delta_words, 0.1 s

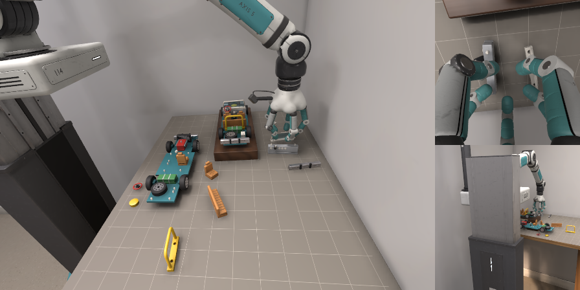R 178 342 564, 0 100 6, 90 -3 43, 46, tips 0 -31 147, 30 -10 146, 18 25 147, -18 25 147, -29 -10 146. Base. Camera 406, -6 55 84, 99 11 0

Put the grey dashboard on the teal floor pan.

R left 11 up 1 near 18 tipnear 2 cw 11 tipleft 1 open 1t500500500i500500500m500500500r500500500l500500500 B500500500
